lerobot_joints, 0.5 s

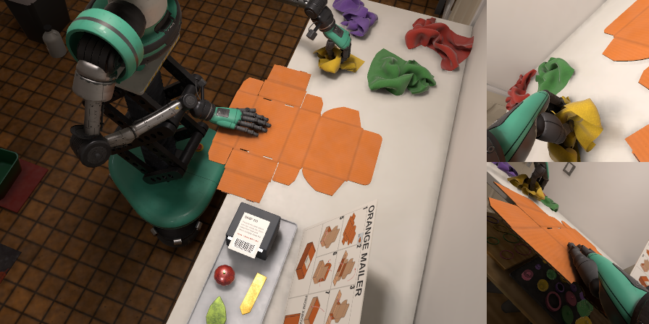R joints -3 34 -52 123 -40 -52 64, 360 -35 750, 39 8 -92, 89 21 40, 30, tips 55 104 74, 27 144 97, 4 153 101, -18 145 98, -40 123 85. L joints 31 40 -20 93 32 -71 19, 574 318 834, -4 4 -100, -100 -2 4, 0, tips 16 -45 121, 21 -62 124, 4 -57 125, -12 -58 122, -28 -60 109. Torso joints 256. Base. Camera 712 -935 2073, -19 50 -84, 93 36 0
{"right_j1.pos": -3.1, "right_j2.pos": 33.5, "right_j3.pos": -51.9, "right_j4.pos": 122.6, "right_j5.pos": -39.6, "right_j6.pos": -52.3, "right_j7.pos": 63.7, "right_grip.pos": 31, "right_thumb_x.pos": 55.4, "right_thumb_y.pos": 103.7, "right_thumb_z.pos": 74.5, "right_index_x.pos": 26.8, "right_index_y.pos": 143.6, "right_index_z.pos": 96.6, "right_middle_x.pos": 4.4, "right_middle_y.pos": 153.4, "right_middle_z.pos": 101.3, "right_ring_x.pos": -17.7, "right_ring_y.pos": 144.7, "right_ring_z.pos": 97.6, "right_little_x.pos": -39.9, "right_little_y.pos": 122.6, "right_little_z.pos": 85.4, "left_j1.pos": 31.1, "left_j2.pos": 40.2, "left_j3.pos": -19.9, "left_j4.pos": 93.4, "left_j5.pos": 32.2, "left_j6.pos": -71.4, "left_j7.pos": 18.6, "left_grip.pos": 0, "left_thumb_x.pos": 16.5, "left_thumb_y.pos": -44.8, "left_thumb_z.pos": 121.2, "left_index_x.pos": 20.8, "left_index_y.pos": -62.4, "left_index_z.pos": 123.8, "left_middle_x.pos": 4.2, "left_middle_y.pos": -57.3, "left_middle_z.pos": 124.9, "left_ring_x.pos": -12.1, "left_ring_y.pos": -57.8, "left_ring_z.pos": 121.6, "left_little_x.pos": -27.9, "left_little_y.pos": -60.2, "left_little_z.pos": 109.4, "t1.pos": 255.5, "forward.pos": 0.0, "left.pos": 0.0, "turn_left.pos": 0.0}

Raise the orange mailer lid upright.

{"right_j1.pos": -2.7, "right_j2.pos": 33.5, "right_j3.pos": -51.9, "right_j4.pos": 122.4, "right_j5.pos": -37.6, "right_j6.pos": -52.9, "right_j7.pos": 62.8, "right_grip.pos": 28, "right_thumb_x.pos": 55.4, "right_thumb_y.pos": 103.7, "right_thumb_z.pos": 74.5, "right_index_x.pos": 26.6, "right_index_y.pos": 141.6, "right_index_z.pos": 98.8, "right_middle_x.pos": 4.4, "right_middle_y.pos": 149.4, "right_middle_z.pos": 106.3, "right_ring_x.pos": -16.9, "right_ring_y.pos": 142.7, "right_ring_z.pos": 100.2, "right_little_x.pos": -39.9, "right_little_y.pos": 123.3, "right_little_z.pos": 84.8, "left_j1.pos": 33.2, "left_j2.pos": 39.5, "left_j3.pos": -19.9, "left_j4.pos": 86.6, "left_j5.pos": 33.5, "left_j6.pos": -67.7, "left_j7.pos": 14.5, "left_grip.pos": 0, "left_thumb_x.pos": 16.5, "left_thumb_y.pos": -49.7, "left_thumb_z.pos": 119.3, "left_index_x.pos": 20.8, "left_index_y.pos": -59.3, "left_index_z.pos": 123.8, "left_middle_x.pos": 4.1, "left_middle_y.pos": -52.9, "left_middle_z.pos": 124.0, "left_ring_x.pos": -12.1, "left_ring_y.pos": -56.7, "left_ring_z.pos": 121.6, "left_little_x.pos": -27.9, "left_little_y.pos": -59.2, "left_little_z.pos": 109.4, "t1.pos": 255.4, "forward.pos": 0.0, "left.pos": -0.1, "turn_left.pos": 0.0}
